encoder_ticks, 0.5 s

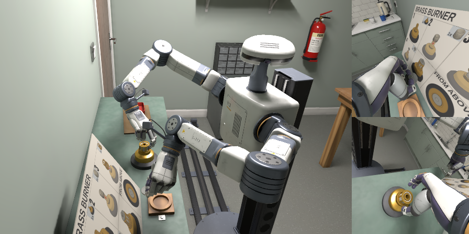R joints 119 36 -123 95 -28 65 96, 476 -100 105, -1 1 -100, -48 87 1, 64, tips 14 6 124, 24 85 125, 6 86 126, -10 40 62, -21 39 56. L joints 110 44 -103 121 64 -104 155, 541 218 138, 42 -12 -90, -27 -96 0, 3, tips 18 -33 106, 18 -58 108, 6 -45 63, -10 -43 56, -22 -42 51. Torso joints 615. Base. Camera 687 856 772, -29 -82 -49, -95 31 5
3397,2453,646,3132,1724,2783,3142,64,14,6,124,24,85,125,6,86,126,-10,40,62,-21,39,56,3298,2547,873,3425,2771,860,3812,3,18,-33,106,18,-58,108,6,-45,63,-10,-43,56,-22,-42,51,615,0,0,2048

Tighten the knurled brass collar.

3398,2439,703,3079,1686,3005,2913,60,15,9,124,24,85,125,6,85,126,-10,40,65,-21,39,59,3298,2548,872,3425,2770,861,3813,0,18,-37,105,19,-53,105,6,-45,63,-10,-42,56,-21,-41,52,616,0,0,2048
